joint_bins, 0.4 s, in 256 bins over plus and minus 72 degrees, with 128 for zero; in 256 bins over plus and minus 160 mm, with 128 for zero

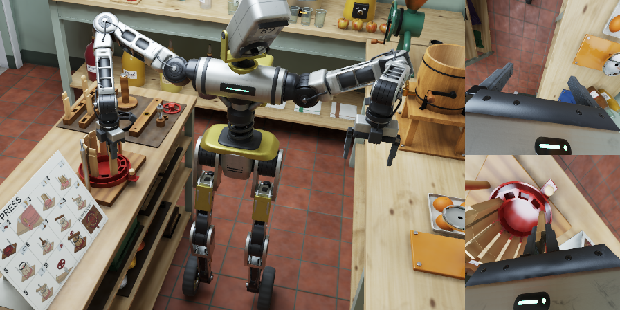R joints 37 116 -70 134 84 -55 60, 208 -423 151, 0 -1 -100, 58 81 0, 13. L joints -7 119 21 95 120 -98 15, 366 424 427, 0 0 -100, 0 100 0, 110. Torso joints 480. Base. Camera 1578 244 1273, -79 -13 -60, -20 98 5

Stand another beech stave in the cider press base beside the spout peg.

126 125 126 126 123 131 131 0 128 128 128 128 128 128 128 255 128 128 128 128
